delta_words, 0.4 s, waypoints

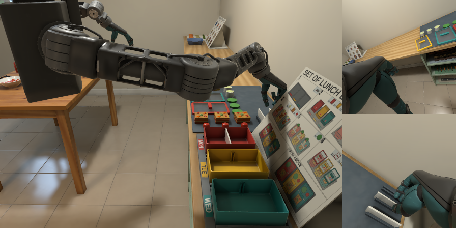R 386 400 879, 0 100 -1, 100 0 -4, 14, tips 15 32 124, 24 62 125, 6 62 125, -10 40 66. L -274 258 1332, 0 100 0, -87 0 -49, 96, tips 15 12 123, 21 -106 124, 4 -106 125, -13 -107 122. Base. Camera 495, -1 44 90, 100 3 0

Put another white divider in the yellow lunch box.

R right 20 down 18 away 2 tipaway 1t500499500i501500500m500500500r500500499 L left 1 down 1 tipaway 0 B500500500
